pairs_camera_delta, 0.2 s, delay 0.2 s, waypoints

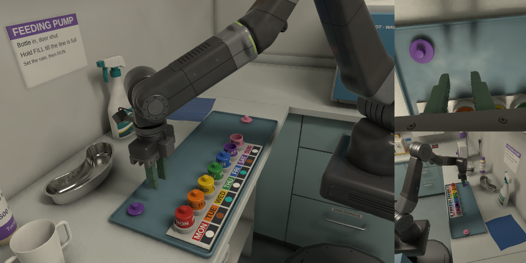R -91 110 682, 5 87 49, 43 -46 77, 27. Camera 1371, -5 -87 -49

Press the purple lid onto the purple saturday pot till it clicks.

position x=-52 y=+35 z=-23 rotation rx=-0.3 ry=-0.7 rz=+0.0
